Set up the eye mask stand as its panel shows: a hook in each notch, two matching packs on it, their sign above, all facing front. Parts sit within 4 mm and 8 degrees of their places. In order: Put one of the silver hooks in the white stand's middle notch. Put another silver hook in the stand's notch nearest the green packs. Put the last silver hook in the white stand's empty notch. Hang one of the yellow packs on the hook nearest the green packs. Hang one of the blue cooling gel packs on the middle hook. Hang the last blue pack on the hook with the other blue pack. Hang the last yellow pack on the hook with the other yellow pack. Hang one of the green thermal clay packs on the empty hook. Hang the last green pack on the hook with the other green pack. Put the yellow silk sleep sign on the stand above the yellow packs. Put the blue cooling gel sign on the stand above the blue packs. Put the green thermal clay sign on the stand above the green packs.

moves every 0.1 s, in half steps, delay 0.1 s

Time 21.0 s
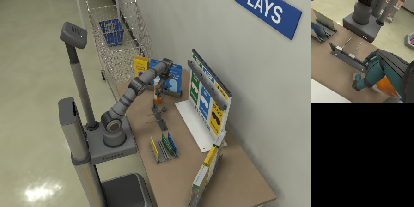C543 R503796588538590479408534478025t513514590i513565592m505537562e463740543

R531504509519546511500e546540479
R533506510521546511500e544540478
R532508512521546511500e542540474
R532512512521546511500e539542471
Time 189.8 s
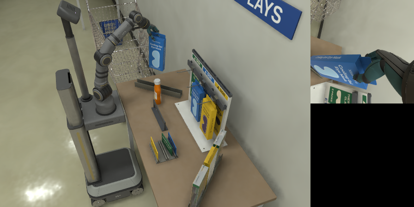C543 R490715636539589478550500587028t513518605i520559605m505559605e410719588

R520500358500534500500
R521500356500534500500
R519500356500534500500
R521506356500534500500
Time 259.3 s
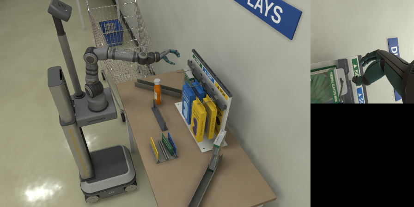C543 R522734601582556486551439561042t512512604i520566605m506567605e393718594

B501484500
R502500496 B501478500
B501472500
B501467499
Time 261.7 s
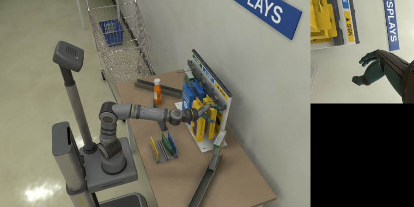C543 R566734471582556485552439560042t512512604i520566605m506567605e437718464

B503428499
B503430500
B502433500
B502436499
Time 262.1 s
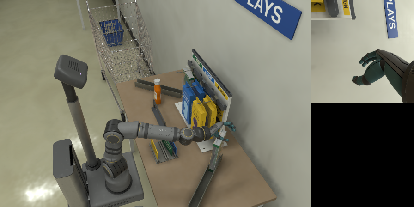C543 R576734442582556485552439560042t512512604i520566605m506567605e446718436

B502441499
B502445499
B502449500
B502452500
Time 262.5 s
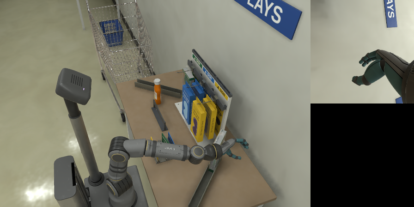C543 R583734418582556485552439560042t512512604i520566605m506567605e454718412

B502457500
B501463500
B501468500
B501473499
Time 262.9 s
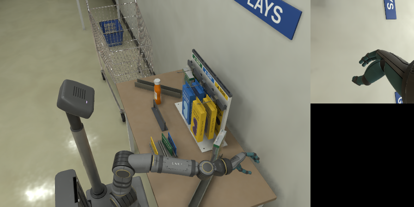C543 R589734400582556485552439560042t512512604i520566605m506567605e460718395

B501479499
B500485500
B500490500
hold
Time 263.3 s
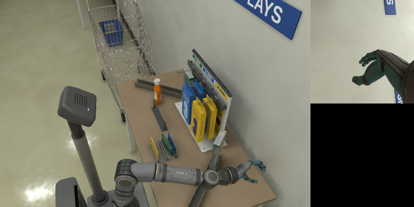C543 R592734392582556485552439560042t512512604i520566605m506567605e463718386

hold
hold
hold
hold
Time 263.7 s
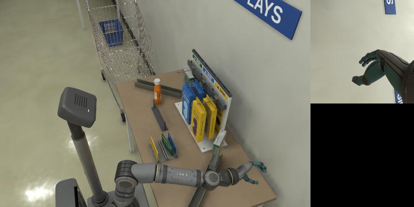C543 R592734391582556485552439560042t512512604i520566605m506567605e463718385

hold
R505500504498500499500
R510500517494498499500
R519502537488496497500
R528502562480492496500
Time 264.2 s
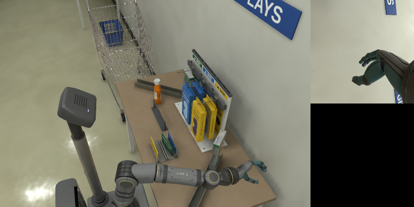C543 R593734392582555484552440561042t512512604i520566605m506567605e464718385

R535502585474490495500
R536502607467488495500e552514470
R532500627463486495500e562518468
R523498643460482496500e573526466
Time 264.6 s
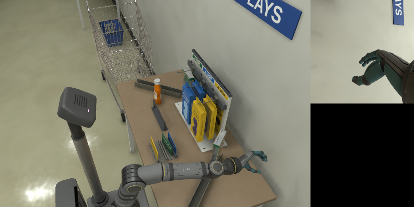C543 R599734406584550481547449572042t512512604i520566605m506567605e469720382

R513496652459478500500e582532472
R499498654456472505500
R482502651454466511500
R467508641452458516500e596560494
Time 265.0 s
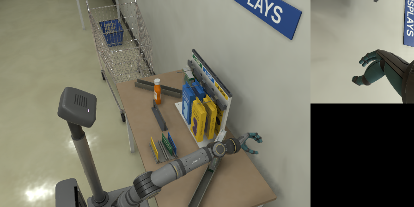C543 R601734430587546480537468587042t512512604i520566605m506567605e482724377

R456516627452446521500e597568503
R450526611455434524500e596578511
R444536594459424524500e591582522
R442548579464414523500e583586529
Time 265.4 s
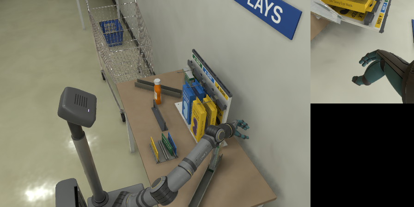C543 R594737452585552493511495599042t512512604i520566605m506567605e497734377

R440556563472406520500e574588536
R441564551481400518500e563586540
R443566541492400514500e552584542
R447566532500404509500e543578542
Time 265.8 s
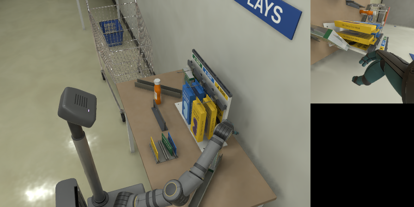C543 R583746463573563526460509591042t512512604i520566605m506567605e510748381

R452562525508414506500e533570540
R460556517514426504500e524560534
R466546514514440502500e517548531
R474534509513456501500
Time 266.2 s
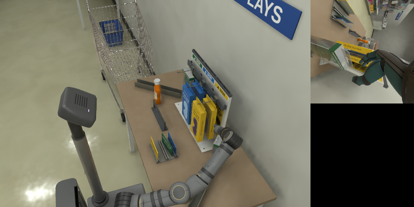C543 R575756469551563559423503563042t512512604i520566605m506567605e516760388

R483522504508472501500
hold
R496504498502494501500
hold
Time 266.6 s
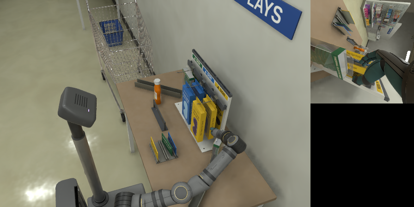C543 R572760470540561569413500550042t512512604i520566605m506567605e517765391

hold
R501500498t500499501
R501510498t500498501i500502500m500502500
R499522497t500498500
R499540497
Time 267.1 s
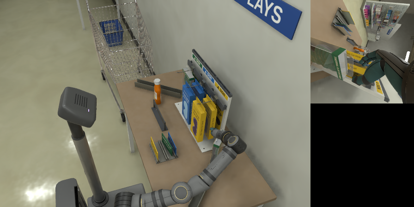C543 R572760470540560569413500550043t512511605i520567605m506567605e518765391

R500552496502498501500
R500560496
R499558497
R499550497500500500500
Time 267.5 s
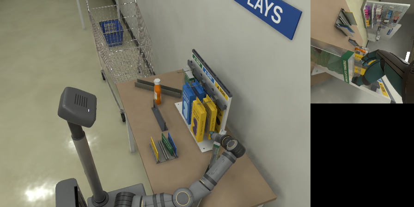C543 R572768470539560570413500549045t512510604i520568605m506568605e519770386

R498538499t500504500i500497500m500497500
R501524498t500506500i500495500m500495500
R501514498m500495500
Rt500505500i500495500m500495500
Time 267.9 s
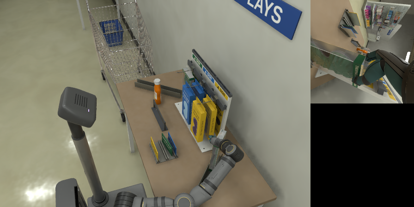C543 R572775470539560570413500549041t512513604i520566605m506566605e520775383

Rt500504500i500495500m500495500
Ri500495500m500495500
Rt500504500i500495500m500495500
Rt501501500i500499500m500499500
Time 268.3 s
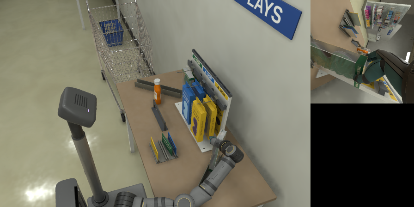C543 R572776470539560570413500549031t512517604i520560606m506560606e520775382

Rt501506499i500498499m500498499
Rt501511498i500496499m500497498
Rt501512498m500495498
Rt501512498i499494499m499494498
hold
Ri499493499m499493499
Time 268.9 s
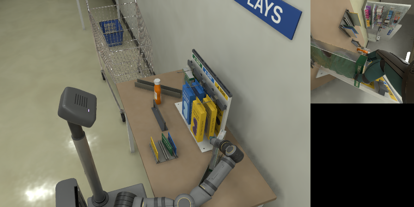C543 R572776470539560570413500549027t513520604i520559605m505559605e520775382

hold
R500496500
R500490500
R500480500
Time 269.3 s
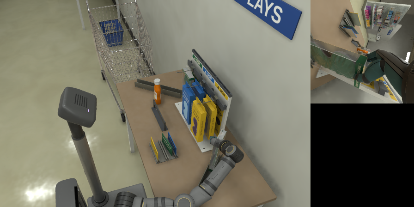C543 R572775470539560570413500549026t513519604i520558605m505558605e520775382

R498470499
R498466499
R499470497
R499478497
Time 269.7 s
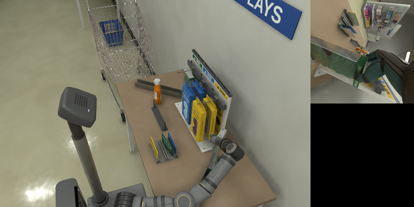C543 R572771470539560570413500549026t513519604i520558605m505558606e519773384

hold
Rt499511498m500496498
R500496500
hold
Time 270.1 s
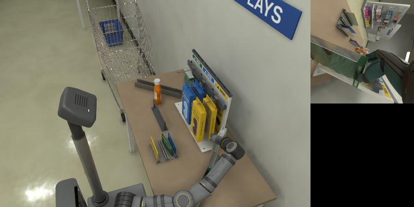C543 R572769470539560570413500549026t513519604i520558605m505558605e519771385

hold
hold
hold
R499488497
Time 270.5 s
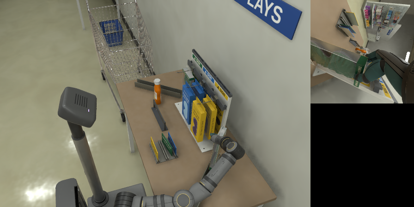C543 R572769470539560570413500549026t512520605i520558605m505558605e519771385

R499474497
R499450497
R497432497500504500500e491464526
R486428492501516498500
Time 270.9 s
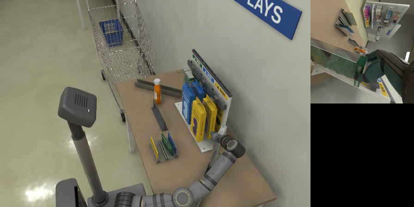C543 R572765470539560570413500549026t512520605i520558605m505558605e519769386

R473436486501530498500
R462454477500542500500
R457468475502548501500
R452478475502548501500
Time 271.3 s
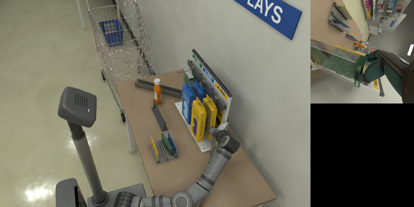C543 R568755467550560562422500563026t512520605i520558605m505558605e518765380

R453484477502548501500
R455486478500548500500e464468423
R459488478500550500500
R466490479500550500500
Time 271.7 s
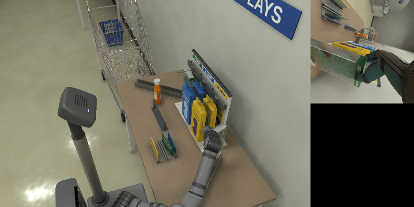C543 R561752463566560546442500582026t512520605i520558605m505558605e513762365

R470490478502548501500
R475492478502548501500
R476494479502548501500
R481494479500550500500t501511497e439428489
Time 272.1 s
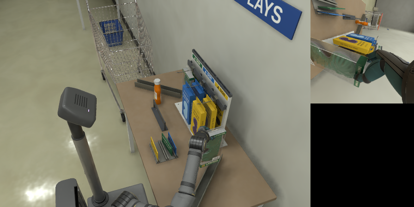C543 R557751459576560527467500594026t512520605i520558605m505558605e505753357

R483494479499550502500e439430500
R485494480499550502500e440432509
R487496479500550500500e441436516
R489496480500552500500
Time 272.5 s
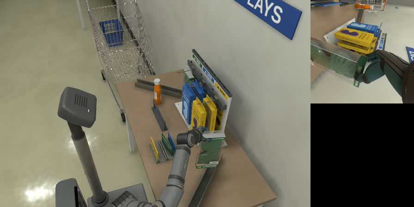C543 R554750455580560504494500600026t512520604i520558605m505558605e495741356

R492498479500552500500
R492496479500552500500
R494498480500550500500
R494498478500550500500
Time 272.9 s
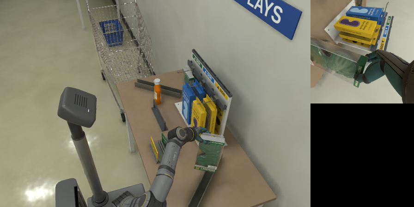C543 R553750451578560481523500597026t512520604i520558605m505558605e486732360

R496498479500550500500
R498498480500550500500
R498498480500550500500
R498498480500550500500
